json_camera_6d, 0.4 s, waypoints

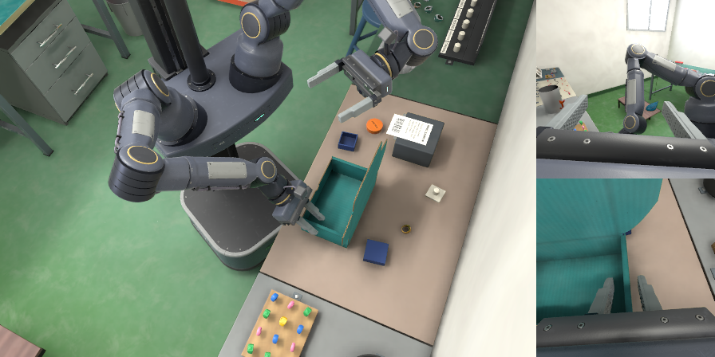R 126 119 1203, 67 60 43, -45 80 -40, 34. L 125 -167 951, -86 51 -8, -46 -69 55, 110. Base. Camera 1179, -10 -50 -86
{"right": {"position": [0.126, 0.119, 1.203], "rotation": [0.586, -0.072, -0.807, -0.454, 0.797, -0.400], "gripper": 0.034}, "left": {"position": [0.125, -0.167, 0.951], "rotation": [-0.226, -0.510, -0.830, -0.464, -0.693, 0.552], "gripper": 0.110}, "base": [0.000, 0.000, 0.000]}

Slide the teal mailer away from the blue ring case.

{"right": {"position": [0.127, 0.123, 1.211], "rotation": [0.586, -0.072, -0.807, -0.454, 0.796, -0.400], "gripper": 0.034}, "left": {"position": [0.125, -0.167, 0.951], "rotation": [-0.227, -0.511, -0.829, -0.464, -0.692, 0.553], "gripper": 0.110}, "base": [0.000, 0.000, -0.001]}
